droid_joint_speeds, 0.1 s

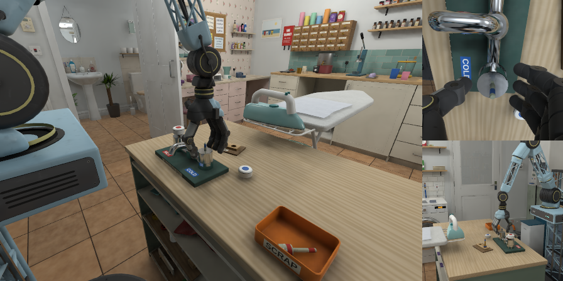R joints -17 26 -17 135 20 21 -15, 505 21 92, 0 0 -100, 100 -4 0, 66, tips 0 -46 176, 30 41 178, 0 44 178, -30 41 178. Torso joints 476. Camera 129 -455 386, 59 70 -40, 76 -65 -1

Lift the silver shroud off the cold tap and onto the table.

[0.07, 0.08, 0.08, -0.01, 0.04, -0.08, -0.05, 0.70, 0.000, 0.031, 0.000, 0.000, 0.000, 0.000, 0.000, -0.030, 0.000, 0.000, 0.000, 0.000, 0.000]
